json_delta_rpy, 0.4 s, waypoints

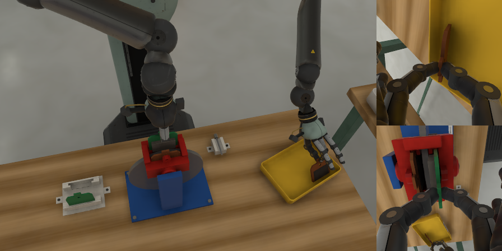R 555 9 333, -6 0 -100, -100 0 6, 0, tips 0 -8 144, 23 79 145, 0 7 146, -23 79 145. L 613 541 76, 66 21 -72, -69 -21 -69, 0, tips 0 10 144, 23 -77 145, 0 -6 146, -23 -77 145. Base. Camera 1056 -46 1078, -55 14 -82, 23 97 1

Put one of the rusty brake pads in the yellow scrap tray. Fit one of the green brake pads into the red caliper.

{"right": {"position": {"x": -1.0, "y": -0.8, "z": -9.7}, "rotation": {"roll": 1.0, "pitch": 0.4, "yaw": 0.0}, "thumb": {"thumb_x": 0.0, "thumb_y": 25.0, "thumb_z": -15.0}, "index": {"index_x": 0.0, "index_y": -0.1, "index_z": 0.1}, "middle": {"middle_x": 0.0, "middle_y": -38.5, "middle_z": -27.5}, "ring": {"ring_x": 0.0, "ring_y": -0.1, "ring_z": 0.1}}, "left": {"position": {"x": -7.7, "y": -2.7, "z": -6.2}, "rotation": {"roll": -0.4, "pitch": 0.6, "yaw": 0.4}, "thumb": {"thumb_x": 0.0, "thumb_y": -25.0, "thumb_z": -14.0}, "index": {"index_x": 0.0, "index_y": 0.1, "index_z": 0.1}, "middle": {"middle_x": 0.0, "middle_y": 38.9, "middle_z": -31.0}, "ring": {"ring_x": 0.0, "ring_y": 0.1, "ring_z": 0.1}}, "base": {"forward": -0.2, "left": -0.4, "turn_left": 0.0}}
